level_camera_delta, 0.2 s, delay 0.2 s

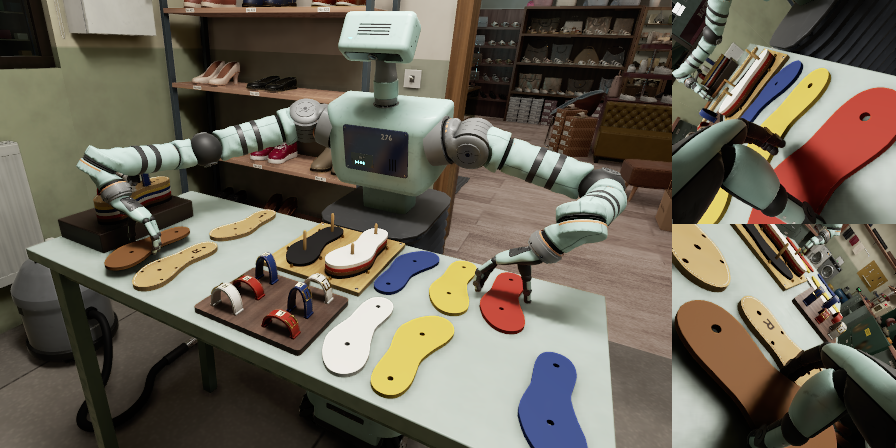R -433 442 876, -1 100 -4, 89 -1 -46, 66, tips 13 1 104, 18 77 106, 4 81 106. L 353 449 722, -3 100 -4, 87 1 -49, 80, tips 13 7 104, 18 -85 105, 3 -86 105. Base. Camera 473, 1 40 92, 100 -3 0

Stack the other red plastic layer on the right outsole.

R566451510500500500485t500513501i500492501m500496500 L501500500500500500499t500500500i500500500m500500500 B500500500
